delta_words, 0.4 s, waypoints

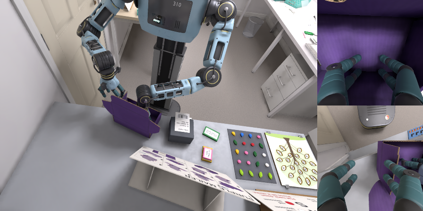R -165 677 536, 5 100 -3, 91 -6 -41, 63, tips 19 -40 131, 19 38 131, -19 38 131, -19 -39 131. L -20 781 430, -7 99 -14, 92 0 -40, 38, tips 18 27 131, 19 -27 131, -19 -28 131, -19 28 131. Base. Camera 1582, 8 81 58, 99 -10 0

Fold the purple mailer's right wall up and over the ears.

R right 40 down 27 near 21 tipnear 3 tipright 6 open 1t500502501i500504500m500501500r500500500 L right 1 down 9 tipnear 1 open 15t500504501i500489501m500500500r500500500 B500500500
